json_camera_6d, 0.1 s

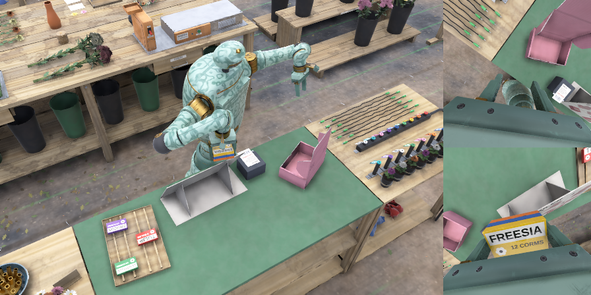R 4 24 1731, 0 68 73, -97 17 -15, 94. L 424 -301 2038, 16 81 56, -59 53 -61, 60. Base. Camera 1632, -1 -68 -73
{"right": {"position": [0.004, 0.024, 1.731], "rotation": [0.228, 0.713, -0.663, -0.974, 0.170, -0.152], "gripper": 0.094}, "left": {"position": [0.424, -0.301, 2.038], "rotation": [0.793, 0.234, -0.563, -0.588, 0.535, -0.607], "gripper": 0.060}, "base": [0.000, 0.000, 0.000]}

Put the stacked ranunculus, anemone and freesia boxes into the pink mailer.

{"right": {"position": [0.016, 0.019, 1.735], "rotation": [0.270, 0.705, -0.655, -0.963, 0.200, -0.181], "gripper": 0.091}, "left": {"position": [0.424, -0.301, 2.038], "rotation": [0.793, 0.234, -0.563, -0.588, 0.535, -0.607], "gripper": 0.060}, "base": [0.000, 0.000, 0.000]}
